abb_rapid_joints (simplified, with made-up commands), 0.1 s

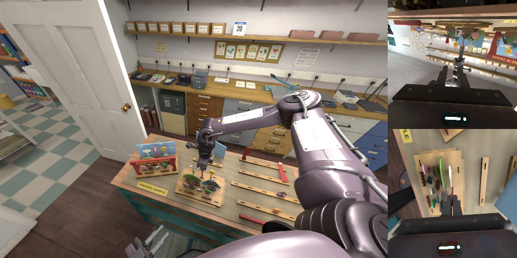R joints 96 43 -124 97 -57 1 -87, 464 -217 144, 2 3 -100, 77 -64 -1, 2. L joints -38 19 -4 104 -55 25 167, 265 43 148, 43 -90 0, 90 43 -1, 22. Torso joints 895. Base. Head -22 42. Camera 119 -20 776, 69 -29 -66, -38 -93 0
T_ROB_R: MoveAbsJ [95.6,43.0,-124.5,97.3,-56.8,1.1,-86.9], v10, fine, tool0;
T_ROB_R: g_MoveTo 2.5;
T_ROB_L: MoveAbsJ [-37.9,19.2,-3.9,104.1,-55.3,25.1,167.4], v10, fine, tool0;
T_ROB_L: g_MoveTo 22.5;
Set_torso [894.6];
Set_base [0.0,0.0,0.0];
Set_head [-22.2,42.1];

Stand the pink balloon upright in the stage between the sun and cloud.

T_ROB_R: MoveAbsJ [94.5,42.8,-124.7,96.7,-55.8,0.6,-87.3], v50, fine, tool0;
T_ROB_R: g_MoveTo 0.3;
T_ROB_L: MoveAbsJ [-37.8,19.2,-3.9,104.1,-55.3,25.1,167.4], v10, fine, tool0;
